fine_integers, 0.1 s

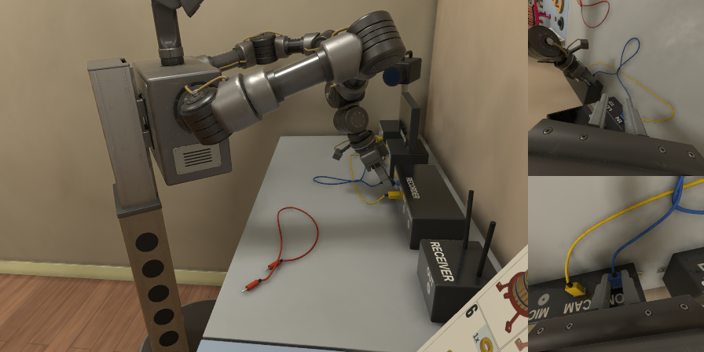R 542 -289 900, 43 -26 -87, 53 85 1, 20. L 588 -22 1024, -24 -66 -71, 25 66 -71, 27. Base. Camera -130 -1094 1391, 32 85 -41, 92 -38 -7
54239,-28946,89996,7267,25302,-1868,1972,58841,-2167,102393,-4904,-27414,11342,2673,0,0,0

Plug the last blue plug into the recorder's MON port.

54694,-29193,89973,7260,25224,-1885,0,58954,-2220,102321,-4894,-27407,11336,2673,22,0,0
